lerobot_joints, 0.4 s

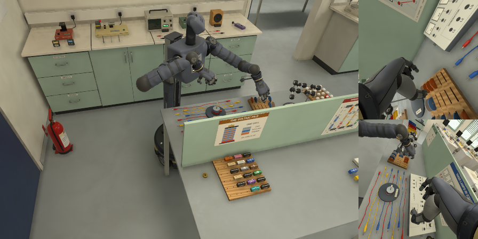R joints 133 76 -93 132 -67 76 -150, 358 -210 349, -6 9 -99, 84 54 0, 40, tips 15 9 116, 15 85 117, 7 43 74, -10 40 66, -22 39 60. L joints 58 28 -46 101 35 -88 0, 623 145 163, 24 35 -91, -78 63 3, 38, tips 15 -10 124, 15 -83 125, 6 -43 74, -10 -40 66, -22 -39 59. Torso joints 712. Base. Camera 1008 -1283 1238, -45 56 -70, 76 65 3
{"right_j1.pos": 133.0, "right_j2.pos": 76.2, "right_j3.pos": -92.6, "right_j4.pos": 131.6, "right_j5.pos": -67.5, "right_j6.pos": 76.0, "right_j7.pos": -149.5, "right_grip.pos": 42, "right_thumb_x.pos": 14.6, "right_thumb_y.pos": 9.1, "right_thumb_z.pos": 116.0, "right_index_x.pos": 15.2, "right_index_y.pos": 84.8, "right_index_z.pos": 117.0, "right_middle_x.pos": 6.6, "right_middle_y.pos": 43.5, "right_middle_z.pos": 74.5, "right_ring_x.pos": -10.0, "right_ring_y.pos": 40.0, "right_ring_z.pos": 66.3, "right_little_x.pos": -21.7, "right_little_y.pos": 38.9, "right_little_z.pos": 59.7, "left_j1.pos": 58.2, "left_j2.pos": 28.2, "left_j3.pos": -46.5, "left_j4.pos": 100.9, "left_j5.pos": 35.2, "left_j6.pos": -87.5, "left_j7.pos": 0.1, "left_grip.pos": 39, "left_thumb_x.pos": 15.3, "left_thumb_y.pos": -10.3, "left_thumb_z.pos": 124.4, "left_index_x.pos": 15.4, "left_index_y.pos": -83.2, "left_index_z.pos": 125.3, "left_middle_x.pos": 6.2, "left_middle_y.pos": -43.1, "left_middle_z.pos": 74.0, "left_ring_x.pos": -10.0, "left_ring_y.pos": -39.9, "left_ring_z.pos": 66.5, "left_little_x.pos": -21.6, "left_little_y.pos": -39.0, "left_little_z.pos": 59.4, "t1.pos": 711.8, "forward.pos": 0.0, "left.pos": 0.0, "turn_left.pos": 0.0}

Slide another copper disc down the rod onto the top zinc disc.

{"right_j1.pos": 133.1, "right_j2.pos": 76.2, "right_j3.pos": -92.6, "right_j4.pos": 131.6, "right_j5.pos": -67.4, "right_j6.pos": 76.0, "right_j7.pos": -149.5, "right_grip.pos": 42, "right_thumb_x.pos": 14.7, "right_thumb_y.pos": 9.1, "right_thumb_z.pos": 116.0, "right_index_x.pos": 15.1, "right_index_y.pos": 85.5, "right_index_z.pos": 117.5, "right_middle_x.pos": 6.6, "right_middle_y.pos": 43.5, "right_middle_z.pos": 74.6, "right_ring_x.pos": -10.1, "right_ring_y.pos": 39.9, "right_ring_z.pos": 66.2, "right_little_x.pos": -21.3, "right_little_y.pos": 39.3, "right_little_z.pos": 59.3, "left_j1.pos": 52.6, "left_j2.pos": 31.9, "left_j3.pos": -53.4, "left_j4.pos": 97.7, "left_j5.pos": 19.1, "left_j6.pos": -71.9, "left_j7.pos": -4.1, "left_grip.pos": 39, "left_thumb_x.pos": 15.3, "left_thumb_y.pos": -10.6, "left_thumb_z.pos": 124.3, "left_index_x.pos": 15.4, "left_index_y.pos": -83.2, "left_index_z.pos": 125.2, "left_middle_x.pos": 6.3, "left_middle_y.pos": -43.1, "left_middle_z.pos": 74.1, "left_ring_x.pos": -10.1, "left_ring_y.pos": -39.8, "left_ring_z.pos": 66.5, "left_little_x.pos": -21.4, "left_little_y.pos": -39.0, "left_little_z.pos": 59.4, "t1.pos": 711.8, "forward.pos": 0.0, "left.pos": 0.0, "turn_left.pos": 0.0}
